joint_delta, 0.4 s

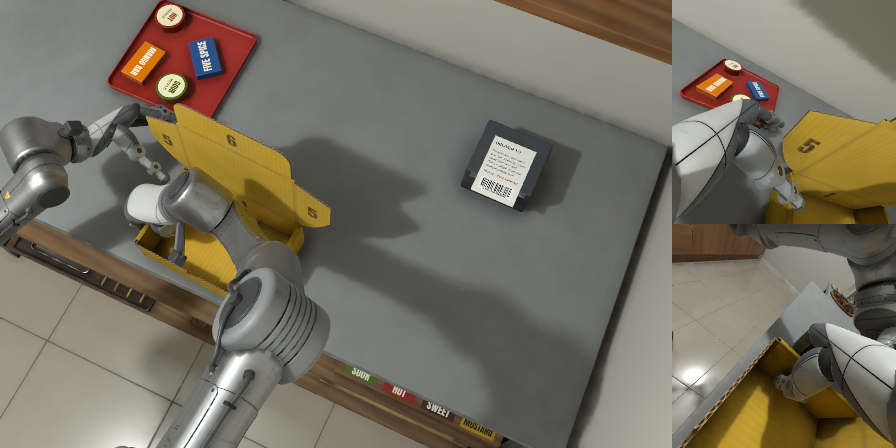R joints 92 28 -125 76 -3 24 83, 626 53 25, 4 0 -100, -8 100 0, 3, tips 17 43 132, 22 63 135, 6 61 134, -11 60 129. L joints 31 19 -20 95 37 -58 77, 750 77 98, 13 -86 -49, -93 -27 24, 104, tips 9 10 133, 24 -113 135, 6 -113 136, -11 -113 132. Torso joints 749. Base. Camera 327 -431 1253, 33 16 -93, 42 -91 -1

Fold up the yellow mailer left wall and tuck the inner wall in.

R498490497469506513501497t500534481i499476489m499490495r500499500 L520498501468511509490500t500500500i500500500m500500499r500500500 B500500500
